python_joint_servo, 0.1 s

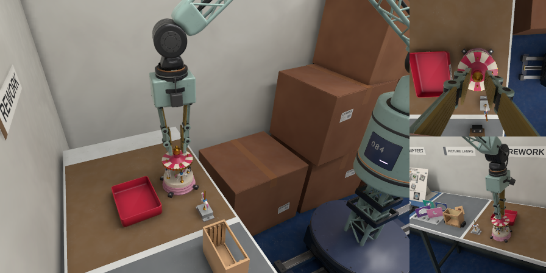R joints 13 49 81 0 49 -94, 916 -197 166, 0 0 -100, -99 14 0, 31. Torso joints 160. Camera 1135 501 668, -35 -76 -54, -91 42 0
arm.servo_j([0.219, 0.862, 1.420, 0.001, 0.861, -1.649])
arm.gripper.move(0.031)
torso.move(0.160)

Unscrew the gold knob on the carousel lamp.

arm.servo_j([0.219, 0.862, 1.420, 0.002, 0.860, -1.309])
arm.gripper.move(0.032)
